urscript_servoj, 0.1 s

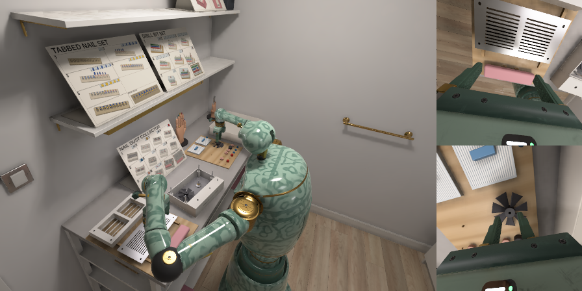R joints 78 62 -53 65 115 -120 39, 547 -546 61, 0 0 -100, -1 -100 0, 35. L joints 109 71 -83 122 140 -123 94, 434 324 154, 0 1 -100, -1 -100 -1, 110. Torso joints 221. Base. Camera -11 819 971, 32 -78 -55, -91 -42 7
servoj([1.3600, 1.0888, -0.9334, 1.1339, 2.0000, -2.0898, 0.6809]) # right
rq_move(175) # right
servoj([1.9012, 1.2334, -1.4565, 2.1208, 2.4414, -2.1472, 1.6328]) # left
rq_move(0) # left
set_torso([0.221])
set_base([0.000, 0.000, 0.0000])

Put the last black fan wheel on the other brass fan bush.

servoj([1.3357, 1.0815, -0.9289, 1.1207, 1.9728, -2.0530, 0.6529]) # right
